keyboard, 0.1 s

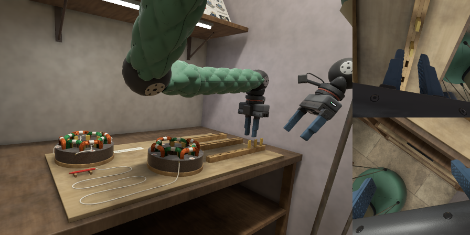R 368 121 636, -54 84 5, 10 0 99, 110. L 311 181 855, 0 100 0, 59 0 -81, 22. Base. Camera 1115, 1 15 99, 100 -6 0

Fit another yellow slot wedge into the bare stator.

L> f6
